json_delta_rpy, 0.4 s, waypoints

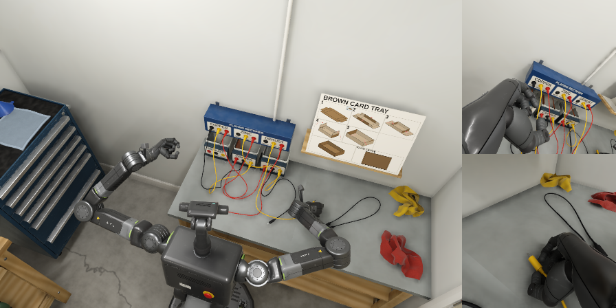R 557 -382 -1, 49 13 -86, 26 -97 0, 10, tips 18 29 107, 18 64 108, 7 44 66, -10 42 58, -22 40 52. L 426 259 372, 30 -85 -42, -94 -34 0, 10, tips 17 -29 106, 18 -65 108, 6 -43 74, -10 -40 66, -21 -39 59. Base. Camera -367 -270 1602, 56 20 -81, 33 -95 -1

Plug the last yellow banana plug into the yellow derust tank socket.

{"right": {"position": {"x": -0.6, "y": -0.3, "z": 6.2}, "grip": 0.10, "thumb": {"thumb_x": -1.0, "thumb_y": 1.1, "thumb_z": -0.4}, "index": {"index_x": -0.3, "index_y": 0.7, "index_z": -0.2}, "middle": {"middle_x": 0.0, "middle_y": 0.0, "middle_z": 7.0}, "ring": {"ring_x": 0.0, "ring_y": -0.9, "ring_z": 5.5}, "little": {"little_x": 1.1, "little_y": -1.3, "little_z": 6.9}}, "left": {"position": {"x": 0.1, "y": -0.1, "z": -0.1}, "rotation": {"roll": -0.1, "pitch": 0.0, "yaw": 0.0}, "thumb": {"thumb_x": 0.3, "thumb_y": 0.4, "thumb_z": -0.2}, "index": {"index_x": -0.4, "index_y": -0.1, "index_z": -0.1}, "middle": {"middle_x": -0.1, "middle_y": -0.2, "middle_z": 0.3}, "ring": {"ring_x": 0.0, "ring_y": -0.1, "ring_z": 0.0}, "little": {"little_x": 0.2, "little_y": 0.1, "little_z": 0.0}}, "base": {"forward": 0.0, "left": -0.1, "turn_left": 0.0}}
